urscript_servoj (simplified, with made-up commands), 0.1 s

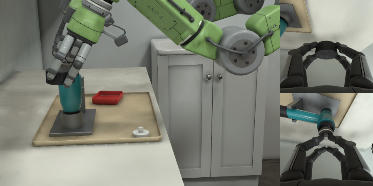R joints -23 16 50 57 135 121 55, 641 20 209, 42 11 -90, -26 96 0, 9, tips 18 -13 146, 18 12 146, -18 7 145, -18 -7 145. L joints 3 5 42 86 134 129 44, 619 221 199, 50 2 -87, -4 100 -1, 43, tips 18 29 146, 18 -30 146, -18 -30 146, -18 29 146. Torso joints 708. Base. Camera 492 1083 384, -4 -96 -26, -100 5 -2
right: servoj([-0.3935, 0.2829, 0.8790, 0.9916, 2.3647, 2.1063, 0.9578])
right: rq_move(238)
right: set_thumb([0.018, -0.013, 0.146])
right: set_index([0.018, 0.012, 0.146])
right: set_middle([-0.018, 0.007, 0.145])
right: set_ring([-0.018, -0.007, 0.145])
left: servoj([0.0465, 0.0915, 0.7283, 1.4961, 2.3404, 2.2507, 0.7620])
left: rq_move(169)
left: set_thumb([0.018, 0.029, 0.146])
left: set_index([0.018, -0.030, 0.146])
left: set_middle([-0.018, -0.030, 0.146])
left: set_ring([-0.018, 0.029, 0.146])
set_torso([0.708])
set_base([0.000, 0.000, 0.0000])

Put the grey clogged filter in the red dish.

right: servoj([-0.3925, 0.2875, 0.8827, 0.9870, 2.3600, 2.1147, 0.9518])
right: rq_move(255)
right: set_thumb([0.018, -0.009, 0.144])
right: set_index([0.018, 0.005, 0.144])
right: set_middle([-0.018, 0.005, 0.144])
right: set_ring([-0.018, -0.005, 0.144])
left: rq_move(199)
left: set_thumb([0.018, 0.004, 0.137])
left: set_index([0.020, 0.008, 0.130])
left: set_middle([-0.016, 0.008, 0.130])
left: set_ring([-0.016, -0.009, 0.129])
